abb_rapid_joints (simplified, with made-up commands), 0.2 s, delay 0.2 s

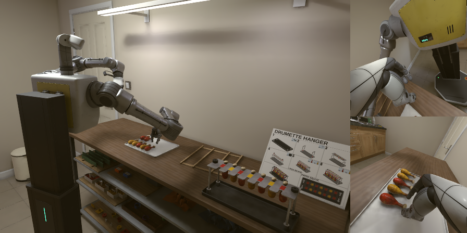R joints 32 48 -34 95 92 -75 -33, 565 -241 60, -30 9 -95, 32 95 -1, 16, tips 15 28 135, 16 73 136, 7 47 80, -11 44 71. L joints 98 40 -66 122 132 -64 -44, 374 -67 388, 0 0 -100, 79 61 0, 35, tips 14 -25 134, 25 -77 136, 7 -76 135, -11 -44 71. Torso joints 873. Base. Camera -832 -964 691, 89 36 -27, 38 -92 2
T_ROB_R: MoveAbsJ [31.9,48.0,-33.9,94.9,91.7,-74.8,-33.5], v10, fine, tool0;
T_ROB_R: g_MoveTo 16.5;
T_ROB_R: Set_thumb [14.7,27.7,134.8];
T_ROB_R: Set_index [16.5,73.5,135.7];
T_ROB_R: Set_middle [6.9,47.2,80.3];
T_ROB_R: Set_ring [-10.7,43.8,71.5];
T_ROB_L: MoveAbsJ [97.5,39.9,-65.5,121.5,131.8,-64.3,-44.4], v10, fine, tool0;
T_ROB_L: g_MoveTo 34.9;
T_ROB_L: Set_thumb [14.4,-25.0,134.3];
T_ROB_L: Set_index [25.2,-76.5,135.8];
T_ROB_L: Set_middle [6.7,-75.7,135.0];
T_ROB_L: Set_ring [-10.6,-43.6,71.0];
Set_torso [873.4];
Set_base [0.0,0.0,0.0];

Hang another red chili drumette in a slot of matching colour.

T_ROB_R: MoveAbsJ [31.9,46.9,-34.1,93.5,92.0,-74.6,-35.5], v30, fine, tool0;
T_ROB_R: g_MoveTo 16.0;
T_ROB_R: Set_thumb [14.5,27.2,134.7];
T_ROB_R: Set_index [16.4,73.2,135.7];
T_ROB_R: Set_middle [6.9,46.9,80.0];
T_ROB_R: Set_ring [-10.7,43.8,71.6];
T_ROB_L: MoveAbsJ [97.5,39.9,-65.5,121.5,131.8,-64.3,-44.5], v10, fine, tool0;
T_ROB_L: Set_thumb [13.9,-25.2,134.2];
T_ROB_L: Set_ring [-10.6,-43.4,70.3];
